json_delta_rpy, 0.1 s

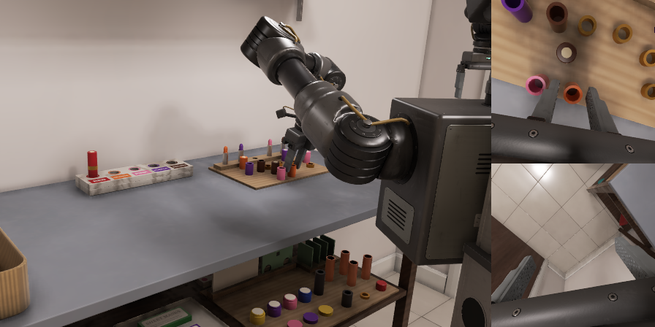R 572 -312 263, 0 0 -100, 0 100 0, 110. L 591 227 41, 24 17 -96, 59 -80 0, 37. Base. Camera -761 623 460, 94 -18 -29, -17 -98 5

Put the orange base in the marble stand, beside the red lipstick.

{"left": {"grip": 0.03}}
